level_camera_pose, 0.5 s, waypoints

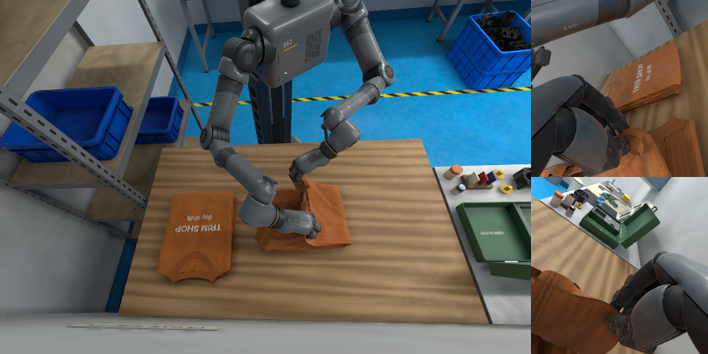R 73 768 229, 26 96 -3, 95 -26 -14, 1, tips 18 43 121, 25 61 126, 6 61 126, -13 51 121. L 58 764 421, -25 96 -11, 87 27 41, 0, tips 18 -45 120, 25 -61 125, 6 -60 125, -13 -53 121. Base. Camera 957, -7 87 48, 100 8 0
R518692307526596497595474486001t500500500i500500500m500500500r500500500 L514691355475596489587527541000t500500500i500500500m500500500r500500500 B500500500

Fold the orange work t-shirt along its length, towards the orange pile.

R503707307530595496594470485000t505531482i498472487m500485493 L499706355472595486585531543000t505471483i498526488m500514494
